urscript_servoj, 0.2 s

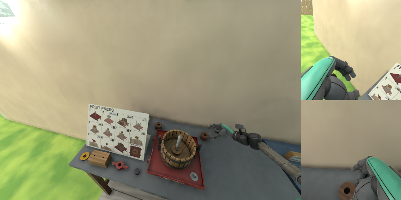R joints 9 52 -16 59 122 -35 -20, 506 -455 91, 29 68 -67, 92 -40 0, 53, tips 15 0 124, 15 93 126, 7 44 74, -10 40 66, -21 39 60. L joints 94 143 -102 125 106 -27 36, 286 522 350, 58 -49 -65, -64 -77 1, 28, tips 15 -25 124, 24 -68 126, 6 -68 125, -10 -40 66, -22 -39 59. Torso joints 401. Base. Camera 92 -6 677, 81 -5 -58, -6 -100 0
servoj([0.1630, 0.9118, -0.2811, 1.0338, 2.1346, -0.6022, -0.3490]) # right
rq_move(114) # right
set_thumb([0.015, 0.000, 0.124]) # right
set_index([0.015, 0.093, 0.126]) # right
set_middle([0.007, 0.044, 0.074]) # right
set_ring([-0.010, 0.040, 0.066]) # right
set_little([-0.021, 0.039, 0.060]) # right
servoj([1.6321, 2.5016, -1.7767, 2.1861, 1.8468, -0.4785, 0.6199]) # left
rq_move(182) # left
set_thumb([0.015, -0.025, 0.124]) # left
set_index([0.024, -0.068, 0.126]) # left
set_middle([0.006, -0.068, 0.125]) # left
set_ring([-0.010, -0.040, 0.066]) # left
set_little([-0.022, -0.039, 0.059]) # left
set_torso([0.401])
set_base([0.000, 0.000, 0.0000])

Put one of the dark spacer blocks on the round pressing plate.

servoj([0.2151, 0.8316, -0.2713, 0.9107, 2.1243, -0.6273, -0.4404]) # right
rq_move(113) # right
set_index([0.014, 0.093, 0.126]) # right
servoj([1.6331, 2.5024, -1.7773, 2.1857, 1.8480, -0.4791, 0.6179]) # left
rq_move(180) # left
set_thumb([0.014, -0.025, 0.124]) # left
set_little([-0.021, -0.039, 0.059]) # left
set_base([0.000, 0.000, 0.0004])
